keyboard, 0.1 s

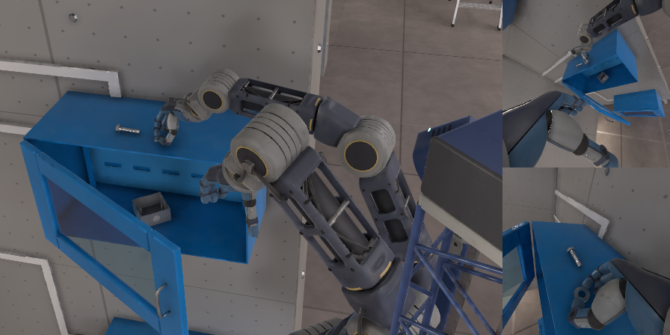R -212 753 1145, -49 84 -24, -44 0 90, 12, tips 14 19 90, 15 51 92, 5 37 56, -9 35 50. L -24 585 691, 0 100 0, 54 0 -84, 81, tips 13 10 103, 18 -89 104, 3 -89 105, -11 -90 102. Camera 2234, 0 59 81, 100 0 0

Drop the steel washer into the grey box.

R> x3
